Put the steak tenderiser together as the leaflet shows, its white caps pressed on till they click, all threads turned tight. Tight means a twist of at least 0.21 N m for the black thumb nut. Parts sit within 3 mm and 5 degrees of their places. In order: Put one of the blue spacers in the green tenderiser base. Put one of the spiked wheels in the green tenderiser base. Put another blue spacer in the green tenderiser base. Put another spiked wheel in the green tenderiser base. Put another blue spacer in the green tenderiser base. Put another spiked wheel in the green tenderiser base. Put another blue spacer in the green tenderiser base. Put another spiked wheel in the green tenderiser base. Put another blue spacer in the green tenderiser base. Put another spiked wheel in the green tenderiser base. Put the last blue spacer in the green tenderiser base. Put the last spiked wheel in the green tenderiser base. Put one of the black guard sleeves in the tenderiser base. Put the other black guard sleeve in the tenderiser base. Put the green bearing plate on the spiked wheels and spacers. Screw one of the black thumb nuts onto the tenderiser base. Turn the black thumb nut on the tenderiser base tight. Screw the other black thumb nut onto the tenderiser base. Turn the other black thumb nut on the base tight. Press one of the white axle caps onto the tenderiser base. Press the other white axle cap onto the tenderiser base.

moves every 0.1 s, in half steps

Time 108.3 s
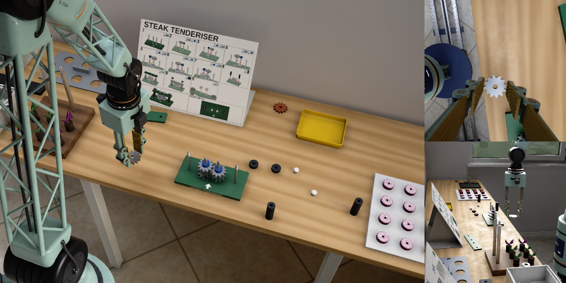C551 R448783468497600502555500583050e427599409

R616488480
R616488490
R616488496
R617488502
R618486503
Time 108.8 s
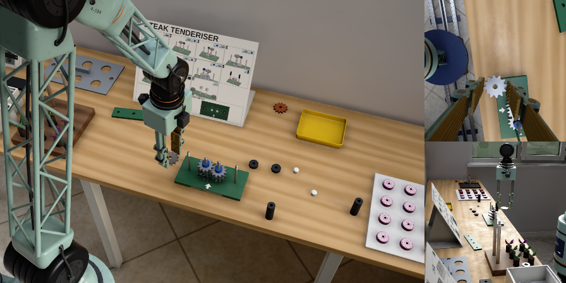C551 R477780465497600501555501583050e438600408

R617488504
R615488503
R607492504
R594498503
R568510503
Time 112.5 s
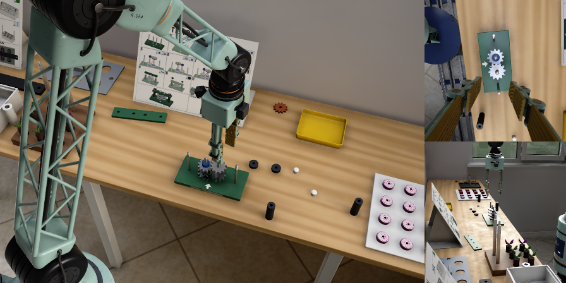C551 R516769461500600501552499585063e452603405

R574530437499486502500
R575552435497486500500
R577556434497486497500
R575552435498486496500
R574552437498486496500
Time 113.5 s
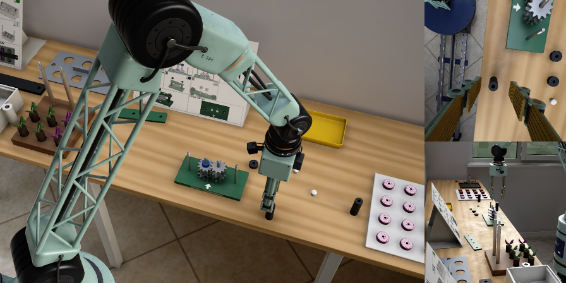C551 R548789433498600501533500594063e482613401

R508506494
R500500500
hold
R500506500498500499481
R500526500
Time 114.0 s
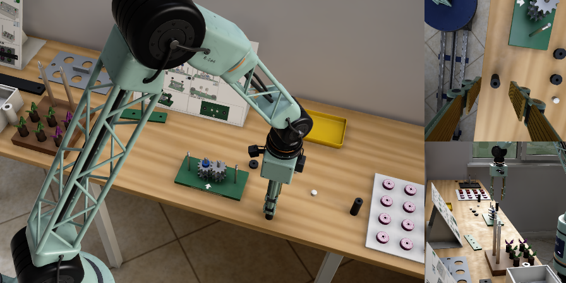C551 R549790432500600500532500595063e482614401

R500550500
R503558500
R503544500
R498524499
hold
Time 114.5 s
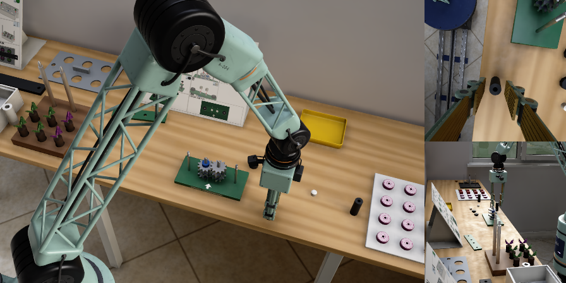C551 R550801432500600500532501595044e490619405

hold
hold
R500500500500500500467
hold
hold
hold
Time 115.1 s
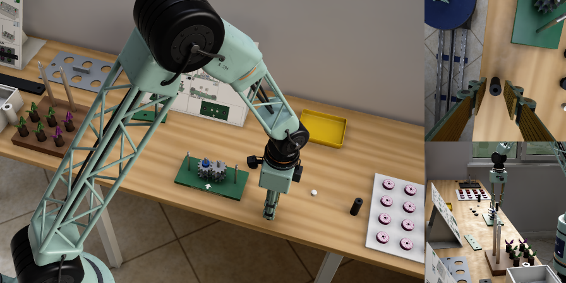C551 R549801432500600500532500595040e490619405

hold
hold
hold
hold
R497474500
R489446504
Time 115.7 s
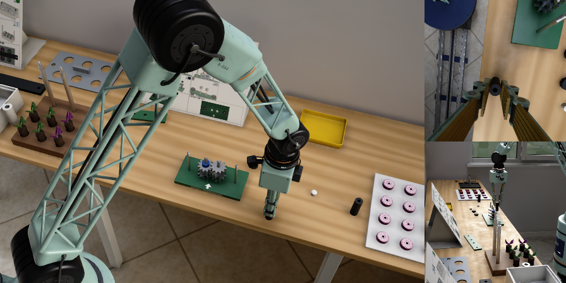C551 R549800432500600500532500595023e489618404

R467424511
R444428520
R418440525
R405456532
R398468534
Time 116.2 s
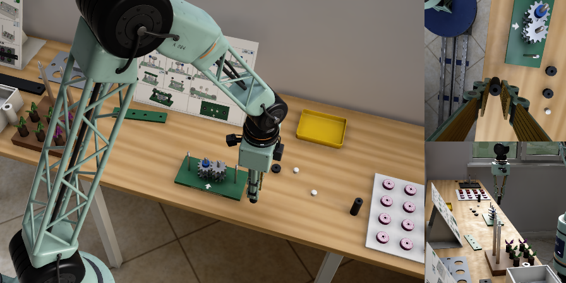C551 R536784437502600500532500595023e467607401

R398470537
R402470545
R405470553
R412472564
R418472572
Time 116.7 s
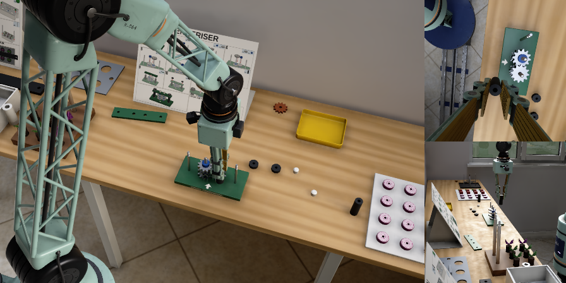C551 R509775450503600499532500595023e449601402

R424474577
R429474578
R434480572
R443486564
R457500550
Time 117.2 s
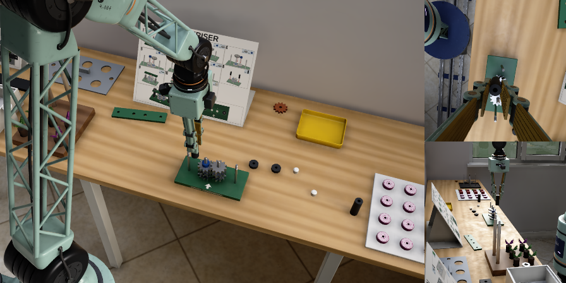C551 R491769469502600498532501595023e439600406

R470512535
R485512518
hold
hold
hold
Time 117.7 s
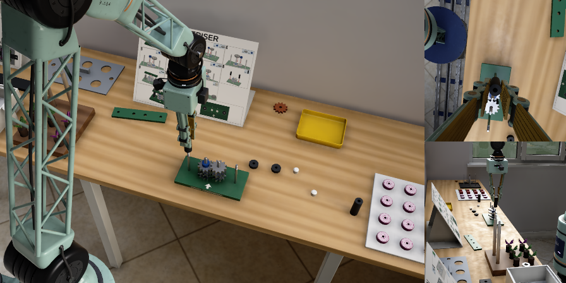C551 R487771474500600500532500595023e439600408

R500512500
R500522500
R500528503
R500526500
R500534500
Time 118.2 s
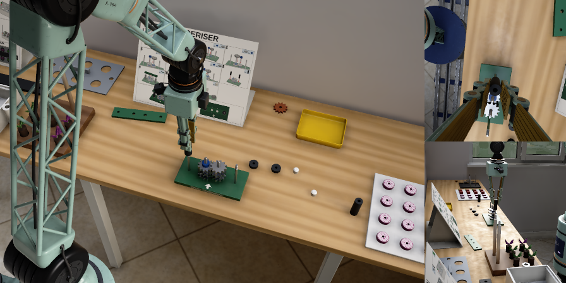C551 R487776474500600500532501595023e442602412

R500546500
R502556501
R500564500
R500562500
R500556500
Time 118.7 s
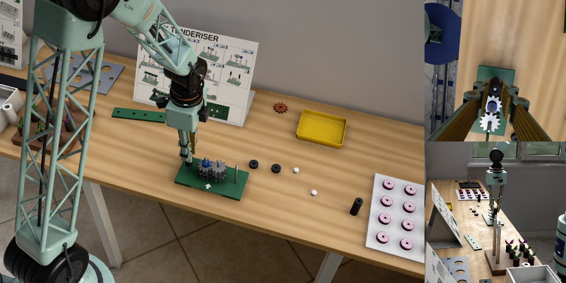C551 R488790474500600499532501595023e449607422

R498544499
R498530499
R500514500
hold
R500500500
hold
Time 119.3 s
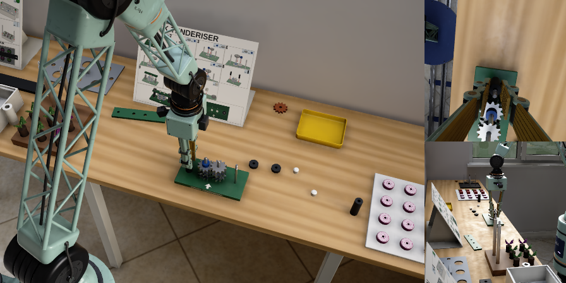C551 R488797474500600500532500595023e453610427

R500500500500500500513
hold
R500500500
hold
hold
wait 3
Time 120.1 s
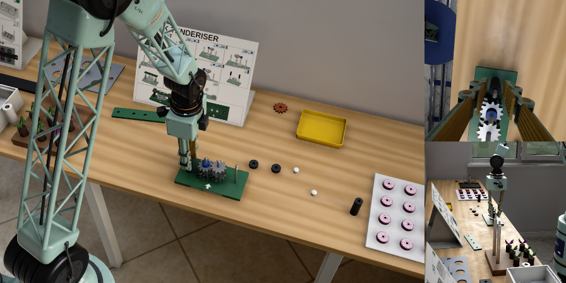C551 R488797474500600500532500595036e453610427

R500464500500500500508
R500426500
R503396497
R515396497
R548418486
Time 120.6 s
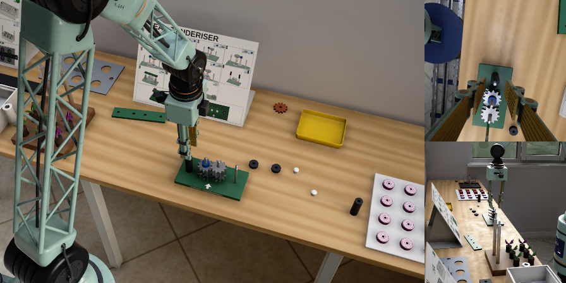C551 R489779473501600500532499595044e444603414

R582448478
R604486473
R611504468
R614518468
R614518468
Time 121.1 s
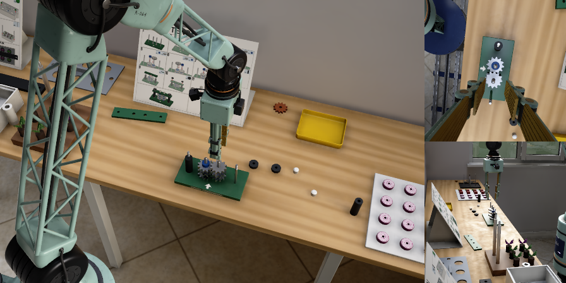C551 R510774467498600501532500595044e455605410

R614518468
R612520466
R614520468
R612520469
R614518468
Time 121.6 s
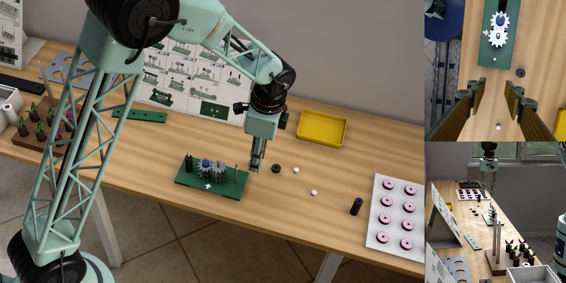C551 R542779458498600501532500595044e473612410

R612518466
R614518468
R614520468
R614520468
R614520468
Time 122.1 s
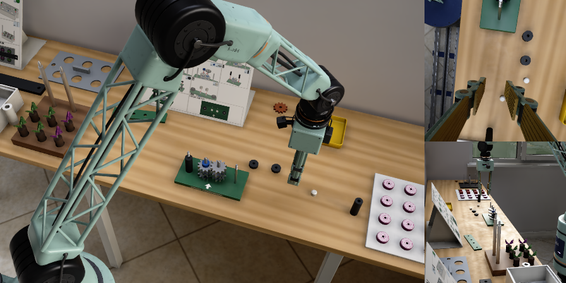C551 R570783449498600500532500595044e492621409

R612520466
R612520466
R612520466
R611520468
R604518470
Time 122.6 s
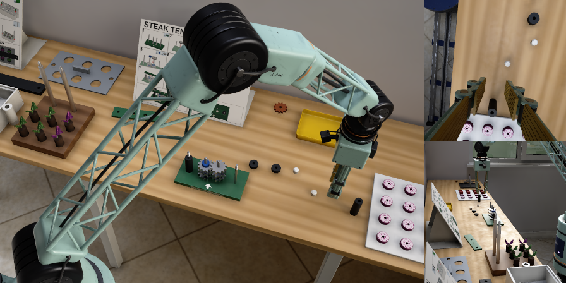C551 R599787441498600500532501595044e511634407

R590516474
R572514480
R553510484
R531506492
hold
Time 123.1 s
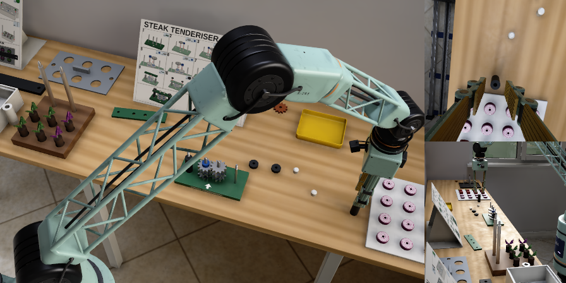C551 R615790436498600500532501595044e521643405

hold
hold
R503526500
R503552500
R500562500
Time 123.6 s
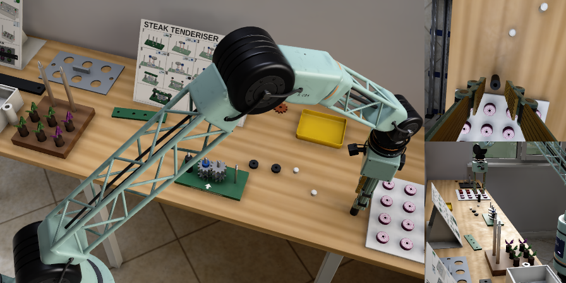C551 R615793436500600500532500595044e523645405

R500544500
R498522499
R500510500
hold
hold
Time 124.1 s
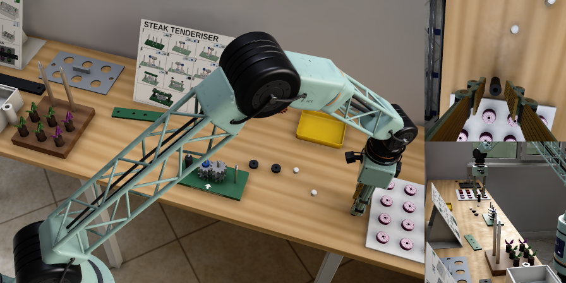C551 R615801436500600500532500595044e525647406

R500502500500500500467
hold
hold
hold
hold
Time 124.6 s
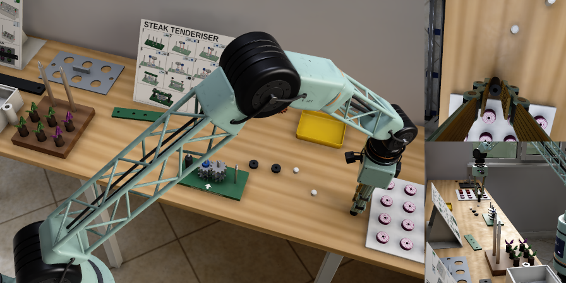C551 R615802436500600500532500595023e525647406

hold
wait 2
R492474504
R476448506
R446436514
R419446521
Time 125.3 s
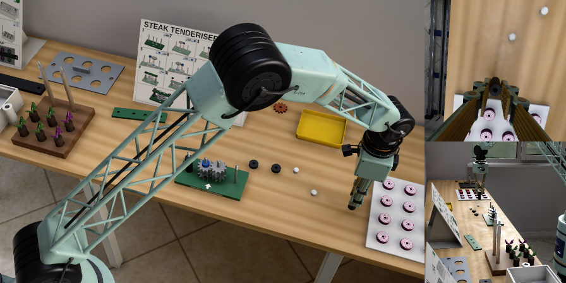C551 R610793437501600500532499595023e519640406

R401458527
R395462529
R392470529
R392470529
R390470528
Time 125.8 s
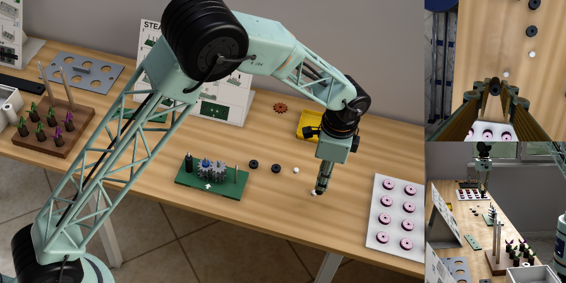C551 R586785444502600500532499595023e498625408

R392470529
R393470527
R393470527500500506500
R393468527
R392470529
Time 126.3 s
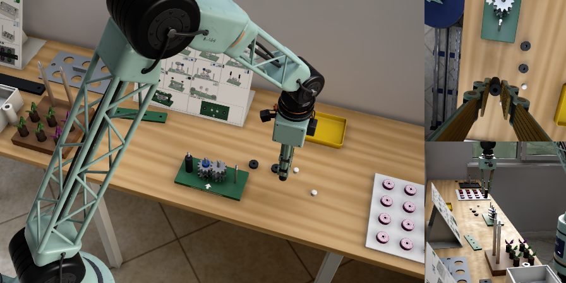C551 R556776452502600500532499595023e478613408

R392470529
R395472529
R403476525
R415484523
R436498517
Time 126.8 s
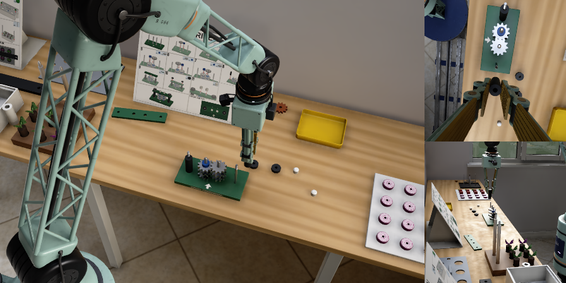C551 R530770459502600500532499595023e459605406

R456510512
R481512507
hold
R500500500
hold
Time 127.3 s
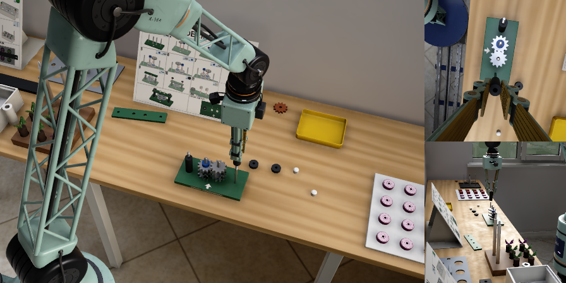C551 R525771461500600500532500595023e458605407

hold
hold
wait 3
R499510502
R499522502
R500528500
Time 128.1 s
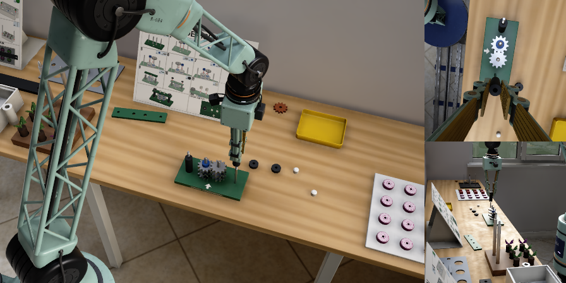C551 R524773461500600500532500595023e459606408

R501528498
R500534500
R502544501
R502556501
R500562500
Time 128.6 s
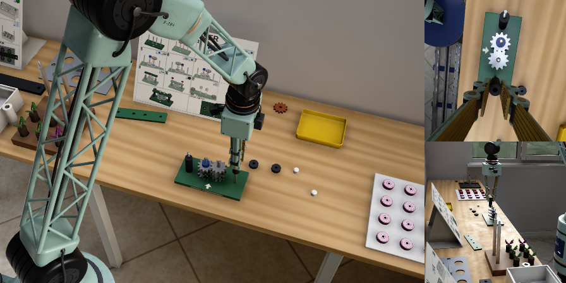C551 R525784461500600500532500595023e465609413

R498562499
R498556499
R500544500
R500532500
R500514500
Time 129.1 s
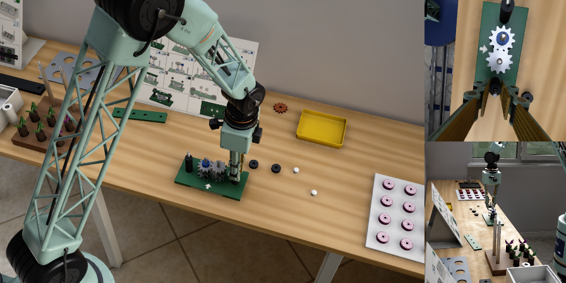C551 R524797461500600500532500595023e473615420

hold
hold
R500502500
R500500500500500500513
R500500500
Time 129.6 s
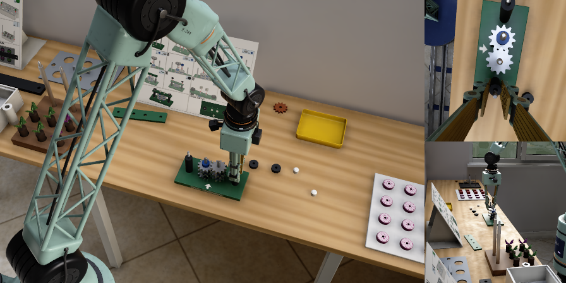C551 R524798461500600500532500595026e473615420

hold
hold
hold
hold
R500464500500500500528
R499428502
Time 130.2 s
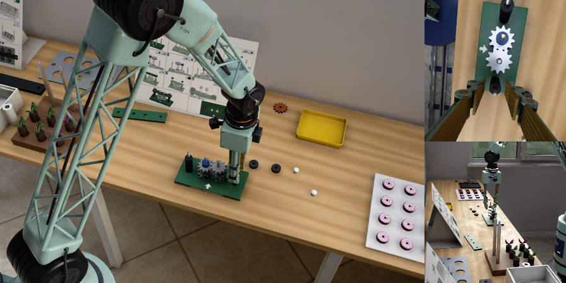C551 R524793461500600500532500595052e472614419

R496398502
R489398509
R466418531499498502500
R441448555499496502500
R424488572499494502500
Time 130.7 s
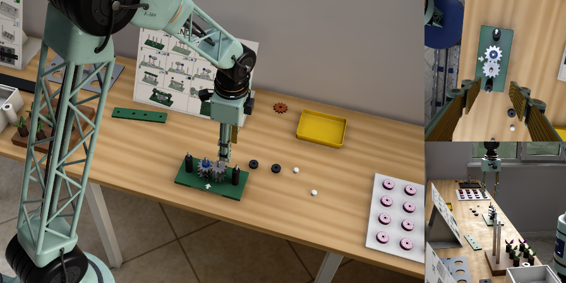C551 R516773469501600500531500595064e456605411

R415508572
R415524575500494503500
R415524575
R414524577503494503500
R413524575503494503500
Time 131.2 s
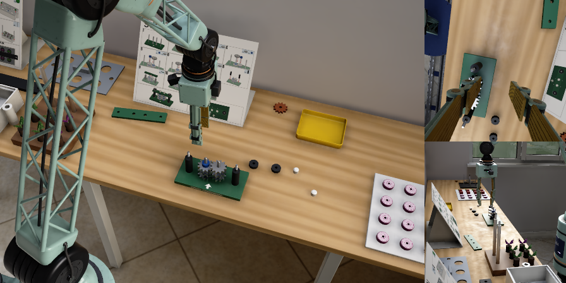C551 R495778488502600499526501596064e448607422

R413524575
R414526577503496505500
R414526577503494505500
R415524575505494504500
R413524575505494504500
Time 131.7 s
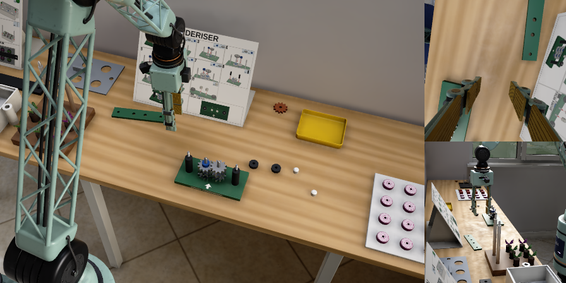C551 R473784508502600499522501598064e441611436

R414524574505494504500
R414526577503494503500
R415526575502494504500
R414526577
R418530572505496504500
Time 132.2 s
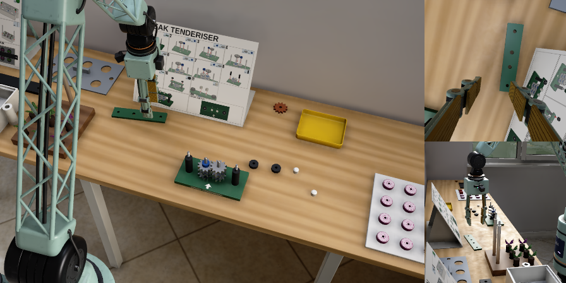C551 R454790526502600498518502598064e432617451

R427538561505496504500
R443546549505496504500
R464550533
R481546516503498503500
R493528505
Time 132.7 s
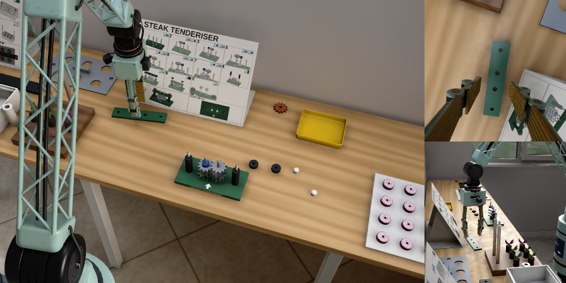C551 R442802537501600499515501599064e427625464

hold
hold
hold
R500522500
R500540500
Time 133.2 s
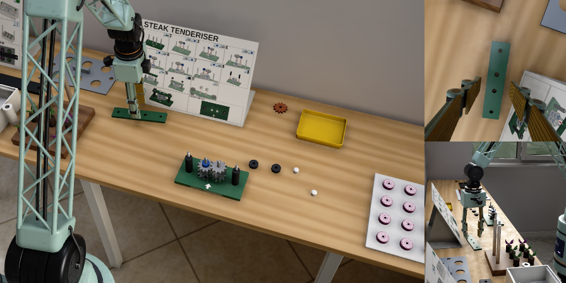C551 R441804537500600500515500599064e428626465

R502548501
R500532500
R500516500
hold
R500500500
